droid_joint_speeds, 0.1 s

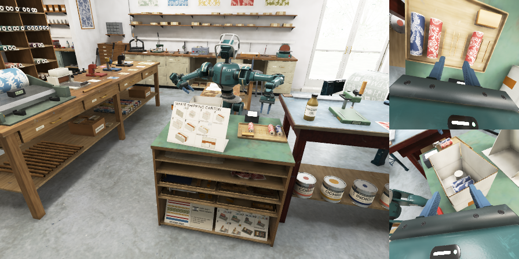R joints 64 45 -47 87 -61 77 -55, 513 -127 239, 0 87 -50, 100 0 -1, 70. L joints 116 82 -115 88 -88 78 24, 455 528 157, 23 0 -97, 32 -94 8, 43. Torso joints 375. Base. Camera 2136 871 786, -78 -45 -44, -51 86 1

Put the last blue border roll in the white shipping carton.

[0.00, 0.00, 0.00, 0.00, 0.00, 0.00, 0.00, 0.36, -0.21, 0.00, 0.03, -0.68, 0.02, -0.09, -0.70, 0.61, 0.000, 0.000, 0.000, 0.00]
